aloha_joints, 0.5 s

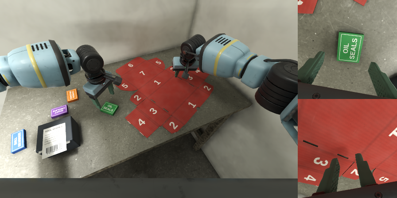R joints 103 16 -93 49 -103 64 -145, 708 -163 66, 31 2 -95, -4 100 1, 30. L joints 109 35 -100 89 86 -78 117, 540 194 74, 1 1 -100, -89 46 0, 81. Torso joints 441. Base. Head 0 52. Camera 170 0 546, 62 0 -79, 0 -100 0
[1.899, 0.612, -1.749, 1.558, 1.504, -1.360, 2.047, 0.73, 1.803, 0.274, -1.626, 0.864, -1.803, 1.121, -2.522, 0.27, 0.441, 0.000, 0.000, 0.000, 0.001, 0.907]

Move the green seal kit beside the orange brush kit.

[1.897, 0.571, -1.740, 1.596, 1.499, -1.367, 2.231, 0.73, 1.801, 0.275, -1.626, 0.864, -1.803, 1.121, -2.522, 0.27, 0.441, 0.000, 0.000, 0.000, 0.003, 0.905]
